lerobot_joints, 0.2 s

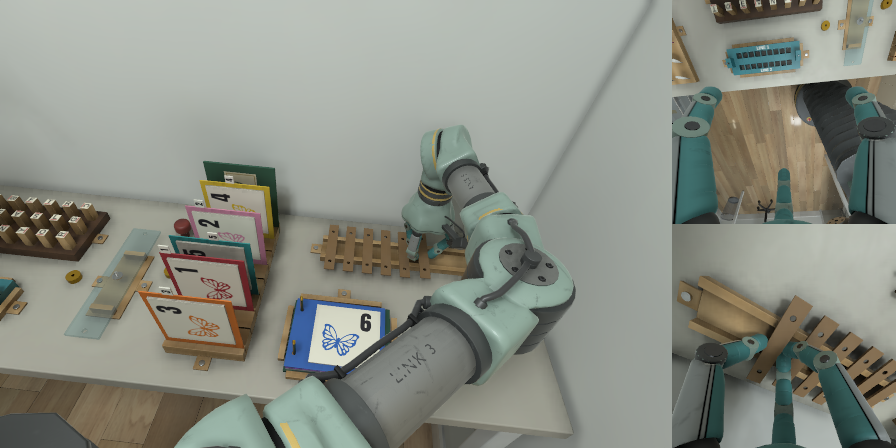R joints 70 76 -73 64 -126 103 68, 416 -660 27, 0 0 -100, 39 92 0, 12, tips 0 -30 147, 6 3 147, -6 3 147. L joints 123 32 -97 89 -107 127 -77, 484 165 328, 0 0 -100, 0 -100 0, 142, tips 0 82 147, 71 -41 147, -71 -41 147. Torso joints 295. Base. Camera 13 -316 595, 65 -26 -71, -32 -94 5
{"right_j1.pos": 69.6, "right_j2.pos": 76.4, "right_j3.pos": -72.5, "right_j4.pos": 63.8, "right_j5.pos": -125.7, "right_j6.pos": 103.4, "right_j7.pos": 67.7, "right_grip.pos": 9, "right_thumb_x.pos": 0.0, "right_thumb_y.pos": -29.6, "right_thumb_z.pos": 146.5, "right_index_x.pos": 6.2, "right_index_y.pos": 2.9, "right_index_z.pos": 147.1, "right_middle_x.pos": -5.6, "right_middle_y.pos": 2.8, "right_middle_z.pos": 147.4, "left_j1.pos": 123.4, "left_j2.pos": 31.6, "left_j3.pos": -96.7, "left_j4.pos": 88.7, "left_j5.pos": -106.7, "left_j6.pos": 126.7, "left_j7.pos": -76.5, "left_grip.pos": 100, "left_thumb_x.pos": 0.0, "left_thumb_y.pos": 82.0, "left_thumb_z.pos": 146.6, "left_index_x.pos": 71.1, "left_index_y.pos": -41.0, "left_index_z.pos": 146.5, "left_middle_x.pos": -71.1, "left_middle_y.pos": -41.0, "left_middle_z.pos": 146.5, "t1.pos": 294.9, "forward.pos": 0.0, "left.pos": 0.0, "turn_left.pos": 0.0}

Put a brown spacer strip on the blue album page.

{"right_j1.pos": 72.7, "right_j2.pos": 79.4, "right_j3.pos": -72.3, "right_j4.pos": 71.9, "right_j5.pos": -128.2, "right_j6.pos": 108.6, "right_j7.pos": 70.4, "right_grip.pos": 0, "right_thumb_x.pos": 0.0, "right_thumb_y.pos": -22.9, "right_thumb_z.pos": 144.6, "right_index_x.pos": -3.4, "right_index_y.pos": -1.7, "right_index_z.pos": 141.6, "right_middle_x.pos": 4.9, "right_middle_y.pos": -2.7, "right_middle_z.pos": 141.0, "left_j1.pos": 123.4, "left_j2.pos": 31.7, "left_j3.pos": -96.7, "left_j4.pos": 88.8, "left_j5.pos": -106.7, "left_j6.pos": 126.7, "left_j7.pos": -76.5, "left_grip.pos": 100, "left_thumb_x.pos": 0.0, "left_thumb_y.pos": 82.0, "left_thumb_z.pos": 146.6, "left_index_x.pos": 71.1, "left_index_y.pos": -41.0, "left_index_z.pos": 146.5, "left_middle_x.pos": -71.1, "left_middle_y.pos": -41.0, "left_middle_z.pos": 146.5, "t1.pos": 295.0, "forward.pos": -0.2, "left.pos": 0.1, "turn_left.pos": 0.0}
